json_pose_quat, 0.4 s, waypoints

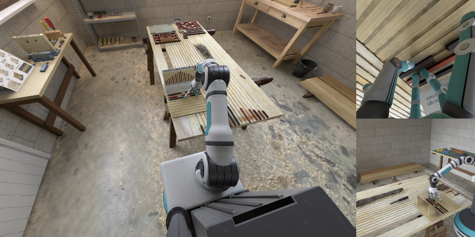R 720 -184 785, 0 1 -100, 100 -1 0, 20, tips 0 -18 146, 113 -36 129, 11 15 146, -10 14 146, -112 -36 130. Base. Head -15 56. Camera 12 167 1538, 54 -14 -83, -26 -97 0
{"arm": {"position": [0.720, -0.184, 0.785], "rotation": [0.003, -0.709, -0.705, -0.003], "gripper": 0.020, "thumb": [0.000, -0.018, 0.146], "index": [0.113, -0.036, 0.129], "middle": [0.011, 0.015, 0.146], "ring": [-0.010, 0.014, 0.146], "little": [-0.112, -0.036, 0.130]}, "base": [0.000, 0.000, 0.000], "head": [-0.260, 0.978]}

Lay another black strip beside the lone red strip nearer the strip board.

{"arm": {"position": [0.719, -0.184, 0.775], "index": [0.112, -0.037, 0.130], "ring": [-0.010, 0.014, 0.147], "little": [-0.114, -0.037, 0.128]}, "head": [-0.257, 0.978]}
